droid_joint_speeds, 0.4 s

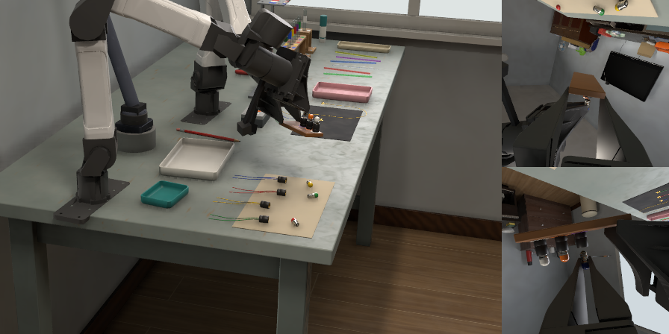R joints 25 -3 116 9 64 -19, 423 -59 171, 50 73 -48, -84 54 -6, 10. L joints 46 2 137 -40 92 7, 387 -35 134, 71 -68 -18, 67 73 -11, 41. Camera 864 -1654 714, -30 87 -38, 94 34 3

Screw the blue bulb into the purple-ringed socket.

[0.00, 0.00, 0.08, -0.09, 0.00, 0.00, 0.90, 0.00, 0.00, 0.00, 0.00, 0.00, 0.00, 0.59]
